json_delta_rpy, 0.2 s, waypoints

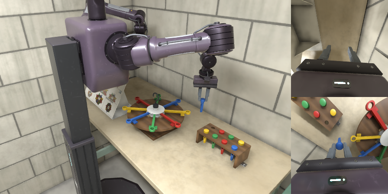R 490 -230 211, 0 0 -100, -77 64 0, 24. L 473 339 271, 0 0 -100, 100 0 0, 56. Base. Camera -287 -877 743, 48 74 -47, 83 -55 -1

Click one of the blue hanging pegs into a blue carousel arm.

{"right": {"position": {"x": -0.4, "y": 59.3, "z": 5.8}, "rotation": {"roll": 0.0, "pitch": 0.0, "yaw": -19.5}, "grip": 0.00}, "left": {"position": {"x": -0.3, "y": 0.6, "z": -0.5}, "rotation": {"roll": -0.1, "pitch": 0.0, "yaw": -0.1}}}
